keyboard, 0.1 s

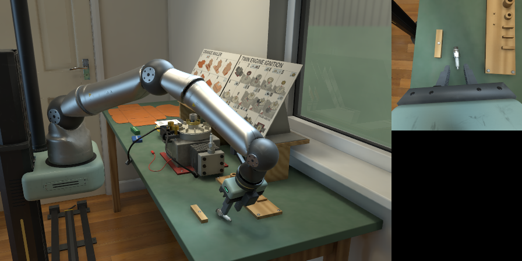R 96 486 874, -25 86 44, 87 1 48, 33. Base. Camera 539, 0 29 96, 100 0 0

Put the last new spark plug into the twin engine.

-
